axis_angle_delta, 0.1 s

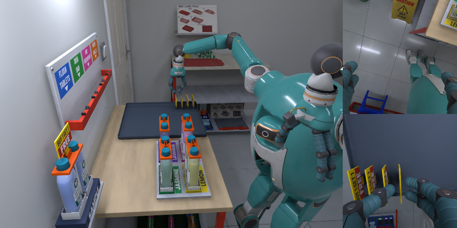R 286 -638 139, 4 0 -100, 97 -24 4, 15, tips 0 -16 145, 12 15 146, -12 15 146. L 270 255 316, 0 0 -100, 0 -100 0, 126, tips 0 75 145, 12 -74 147, -12 -74 147. Base. Camera 714 594 676, -27 -84 -47, -95 30 0

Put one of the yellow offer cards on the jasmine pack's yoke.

right position: -0.4 -2.0 -2.3; rotation: -0.90 -0.06 0.43 0.5; gripper: 1.4; thumb: 0.0 0.0 0.0; index: 0.0 0.0 0.0; middle: 0.0 0.0 0.0
left position: 0.0 0.0 0.0
base: 0.0 0.0 0.0
